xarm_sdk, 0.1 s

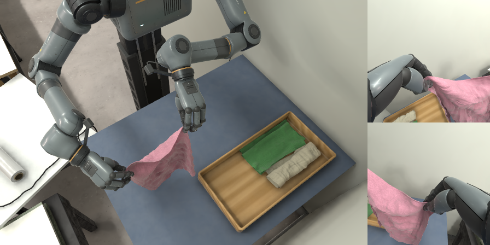R 520 -358 1124, 21 60 -77, 97 -8 21, 0, tips 16 41 125, 24 51 125, 6 50 125, -13 48 121. L 522 -148 1218, 33 -27 -90, -94 3 -35, 0, tips 15 -45 121, 24 -54 124, 6 -55 124, -13 -51 121. Base. Camera 863 -362 1938, -43 26 -87, 54 84 -1
right.set_servo_cartesian([519.9, -358.2, 1123.6, 164.8, -36.7, 94.6])
right.set_gripper_position(0)
right.move_thumb(16.4, 40.9, 124.5)
right.move_index(23.8, 50.7, 125.0)
right.move_middle(5.6, 49.5, 125.0)
right.move_ring(-12.6, 47.9, 121.2)
left.set_servo_cartesian([521.6, -147.8, 1218.3, -158.7, -14.0, -97.1])
left.set_gripper_position(0)
left.move_thumb(15.5, -44.7, 121.4)
left.move_index(24.1, -54.1, 124.4)
left.move_middle(5.6, -55.4, 123.7)
left.move_ring(-12.9, -50.5, 121.2)
base.move(0.0, 0.0, 0.0)

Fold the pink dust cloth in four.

right.set_servo_cartesian([519.9, -358.2, 1123.6, 164.9, -36.6, 94.5])
right.move_thumb(20.7, 70.7, 111.1)
right.move_index(22.0, 34.0, 117.7)
right.move_middle(5.6, 41.0, 120.8)
right.move_ring(-13.1, 48.5, 121.2)
left.set_servo_cartesian([521.7, -147.5, 1218.1, -158.8, -14.0, -97.0])
left.move_thumb(19.4, -63.4, 112.5)
left.move_index(23.2, -40.6, 118.3)
left.move_middle(5.6, -50.4, 121.4)
left.move_ring(-13.0, -50.8, 121.2)
base.move(-0.2, 0.0, 0.0)
